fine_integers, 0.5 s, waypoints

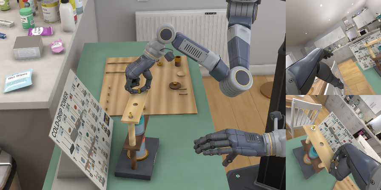R 490 -437 251, 0 0 -100, 77 -64 0, 3, tips 17 33 107, 18 57 108, 7 44 68, -10 41 60, -22 40 55. L 712 -66 289, 26 -68 -69, -43 56 -71, 96, tips 15 12 123, 21 -106 124, 4 -106 125, -13 -107 122, -28 -104 102. Base. Camera 1501 203 1013, -72 -44 -54, -50 86 -3
49023,-43652,25062,-28465,-13270,-12,284,1745,3283,10715,1836,5732,10833,676,4402,6776,-960,4127,5996,-2175,4048,5494,71191,-6610,28866,-7965,27199,-12089,9600,1507,1204,12307,2107,-10568,12423,400,-10622,12529,-1251,-10689,12155,-2811,-10438,10221,0,0,0

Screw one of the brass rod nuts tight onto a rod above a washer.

49025,-43671,25067,-28466,-13269,-13,1257,1742,2769,10733,1746,6574,10768,676,4405,7180,-960,4077,6296,-2175,4048,5694,71197,-6613,28862,-7963,27202,-12074,9600,1507,1204,12307,2107,-10568,12422,400,-10622,12529,-1251,-10689,12155,-2811,-10438,10221,10,8,3
